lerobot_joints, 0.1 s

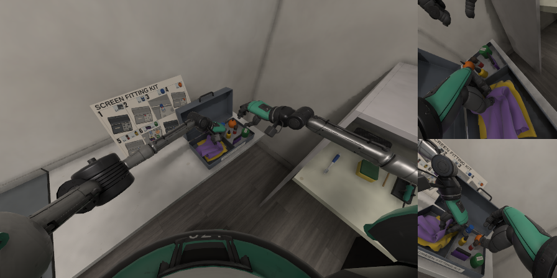R joints 33 62 -46 108 64 -24 0, 535 -178 195, 36 26 -90, 72 54 45, 27, tips 15 26 124, 21 68 125, 4 68 125, -13 68 122, -28 70 109. L joints 50 8 -62 61 52 -49 -13, 541 -75 47, 0 -1 -100, -58 81 -1, 2, tips 14 -29 124, 20 -46 124, 4 -46 125, -13 -47 122, -28 -49 109. Torso joints 352. Base. Camera 93 -4 605, 64 -3 -77, -5 -100 0
{"right_j1.pos": 33.4, "right_j2.pos": 61.9, "right_j3.pos": -46.2, "right_j4.pos": 107.7, "right_j5.pos": 63.5, "right_j6.pos": -23.7, "right_j7.pos": -0.1, "right_grip.pos": 28, "right_thumb_x.pos": 15.2, "right_thumb_y.pos": 25.6, "right_thumb_z.pos": 124.1, "right_index_x.pos": 21.1, "right_index_y.pos": 67.7, "right_index_z.pos": 125.5, "right_middle_x.pos": 3.8, "right_middle_y.pos": 67.9, "right_middle_z.pos": 125.3, "right_ring_x.pos": -12.9, "right_ring_y.pos": 67.9, "right_ring_z.pos": 121.8, "right_little_x.pos": -27.8, "right_little_y.pos": 69.9, "right_little_z.pos": 109.1, "left_j1.pos": 49.8, "left_j2.pos": 7.6, "left_j3.pos": -61.6, "left_j4.pos": 61.2, "left_j5.pos": 52.4, "left_j6.pos": -48.8, "left_j7.pos": -13.3, "left_grip.pos": 3, "left_thumb_x.pos": 14.5, "left_thumb_y.pos": -28.6, "left_thumb_z.pos": 123.9, "left_index_x.pos": 20.3, "left_index_y.pos": -46.2, "left_index_z.pos": 124.2, "left_middle_x.pos": 3.8, "left_middle_y.pos": -45.9, "left_middle_z.pos": 124.8, "left_ring_x.pos": -12.9, "left_ring_y.pos": -47.2, "left_ring_z.pos": 121.9, "left_little_x.pos": -28.0, "left_little_y.pos": -49.4, "left_little_z.pos": 108.8, "t1.pos": 351.6, "forward.pos": 0.0, "left.pos": 0.0, "turn_left.pos": 0.0}

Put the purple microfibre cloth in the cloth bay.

{"right_j1.pos": 33.4, "right_j2.pos": 61.9, "right_j3.pos": -46.2, "right_j4.pos": 107.7, "right_j5.pos": 63.5, "right_j6.pos": -23.7, "right_j7.pos": -0.1, "right_grip.pos": 28, "right_thumb_x.pos": 15.4, "right_thumb_y.pos": 25.4, "right_thumb_z.pos": 124.0, "right_index_x.pos": 21.1, "right_index_y.pos": 67.7, "right_index_z.pos": 125.5, "right_middle_x.pos": 3.8, "right_middle_y.pos": 68.0, "right_middle_z.pos": 125.2, "right_ring_x.pos": -12.8, "right_ring_y.pos": 67.7, "right_ring_z.pos": 121.8, "right_little_x.pos": -27.8, "right_little_y.pos": 69.7, "right_little_z.pos": 109.1, "left_j1.pos": 49.7, "left_j2.pos": 7.8, "left_j3.pos": -61.6, "left_j4.pos": 61.3, "left_j5.pos": 52.3, "left_j6.pos": -48.7, "left_j7.pos": -13.2, "left_grip.pos": 0, "left_thumb_x.pos": 16.4, "left_thumb_y.pos": -41.6, "left_thumb_z.pos": 120.4, "left_index_x.pos": 20.0, "left_index_y.pos": -40.8, "left_index_z.pos": 121.8, "left_middle_x.pos": 4.0, "left_middle_y.pos": -43.8, "left_middle_z.pos": 123.5, "left_ring_x.pos": -12.9, "left_ring_y.pos": -48.1, "left_ring_z.pos": 121.9, "left_little_x.pos": -27.9, "left_little_y.pos": -50.3, "left_little_z.pos": 109.2, "t1.pos": 351.6, "forward.pos": 0.0, "left.pos": -0.1, "turn_left.pos": 0.0}
